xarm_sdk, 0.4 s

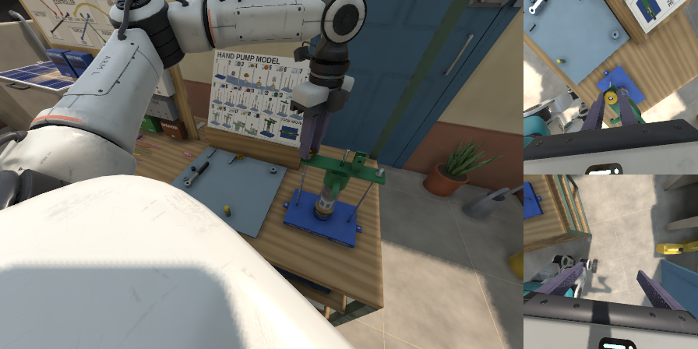R 337 -381 367, 0 0 -100, 0 -100 0, 128. L 477 232 260, 0 0 -100, 99 -15 0, 28. Base. Head 45 46. Camera 127 57 551, 50 49 -71, 70 -71 0
right.set_servo_cartesian([336.8, -381.4, 367.2, -179.9, -0.1, 0.0])
right.set_gripper_position(850)
left.set_servo_cartesian([477.2, 232.4, 259.8, -179.9, 0.2, 81.1])
left.set_gripper_position(189)
base.move(0.0, 0.0, 0.0)
head.move(44.7, 45.5)

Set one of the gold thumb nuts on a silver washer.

right.set_servo_cartesian([337.1, -381.2, 367.5, -180.0, 0.0, 0.0])
left.set_servo_cartesian([477.2, 232.4, 256.8, -180.1, -0.1, 41.2])
left.set_gripper_position(0)
base.move(-0.2, 0.1, 0.0)
